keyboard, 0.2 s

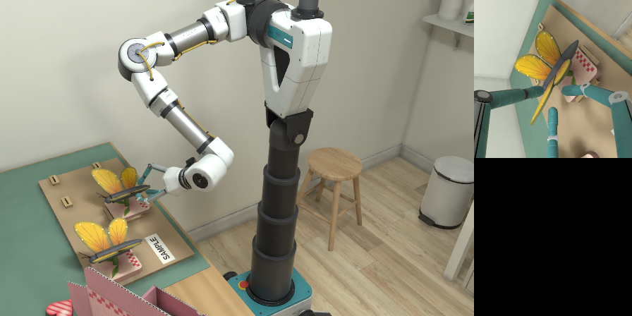R -257 877 1126, -70 56 44, 33 81 -49, 30, tips 0 -22 199, 19 11 199, -19 11 199. Base. Camera 1027, 2 55 83, 100 -4 0

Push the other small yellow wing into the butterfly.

> d14 r24 s14
